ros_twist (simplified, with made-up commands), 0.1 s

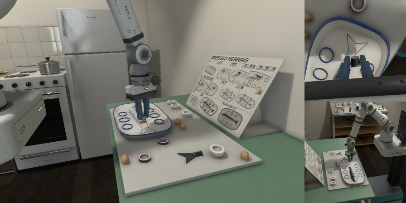R 500 133 75, 0 0 -100, -90 -43 0, 22. Camera 350 -506 327, 27 92 -29, 95 -29 -4

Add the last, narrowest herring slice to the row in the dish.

twist: {linear: {x: 0.027, y: 0.078, z: -0.023}, angular: {x: -0.04, y: 0.00, z: -1.27}}
gripper: {position: 0.022}
